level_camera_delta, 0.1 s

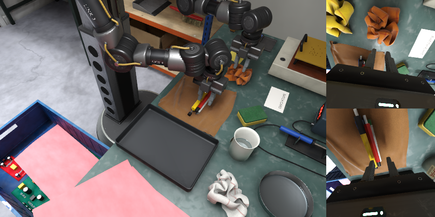R 162 670 563, -4 100 -5, 82 0 -57, 34. L 314 633 705, 0 100 0, 82 0 -57, 27. Base. Camera 741, 0 79 61, 100 0 0

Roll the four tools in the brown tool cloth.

R501501471502500498497 L495504487500500500501 B500500500
